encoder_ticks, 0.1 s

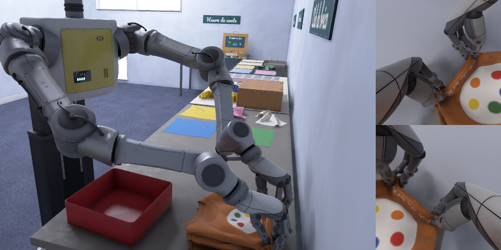R joints 58 21 -55 51 46 -31 17, 880 -95 98, 22 10 -97, 87 44 24, 1, tips 17 40 135, 25 55 136, 9 58 137, -11 52 132. L joints 80 23 -114 63 27 -36 106, 842 30 98, 24 0 -97, -97 12 -23, 2, tips 17 -39 135, 26 -57 136, 6 -59 136, -11 -52 131. Torso joints 780. Base. Camera 1044 -702 586, -54 78 -33, 82 58 3
2713,2288,1419,2626,2571,1692,2239,1,17,40,135,25,55,136,9,58,137,-11,52,132,2960,2307,750,2762,2359,1643,3255,2,17,-39,135,26,-57,136,6,-59,136,-11,-52,131,780,0,0,2048

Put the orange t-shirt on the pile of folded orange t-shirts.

2709,2284,1418,2620,2568,1699,2238,0,22,76,118,20,34,126,6,45,130,-11,52,131,2954,2304,751,2754,2354,1647,3255,0,21,-74,119,20,-34,126,6,-47,130,-11,-51,131,780,0,0,2048
